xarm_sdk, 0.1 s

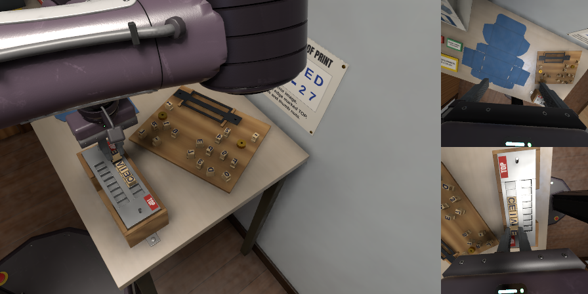R 316 -122 112, 0 0 -100, -98 21 0, 15. L 571 153 396, 0 0 -100, 9 -100 0, 110. Base. Camera 145 -501 635, 51 34 -79, 64 -76 8
right.set_servo_cartesian([316.5, -121.7, 111.5, -179.9, -0.1, -102.3])
right.set_gripper_position(115)
left.set_servo_cartesian([571.1, 153.4, 395.7, -179.9, 0.2, 5.1])
left.set_gripper_position(850)
base.move(0.0, 0.0, 0.0)

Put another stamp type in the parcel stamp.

right.set_servo_cartesian([315.8, -123.1, 100.7, -179.9, -0.2, -102.3])
right.set_gripper_position(0)
left.set_servo_cartesian([571.3, 153.5, 395.5, -179.8, 0.2, 5.1])
base.move(0.1, 0.0, 0.0)
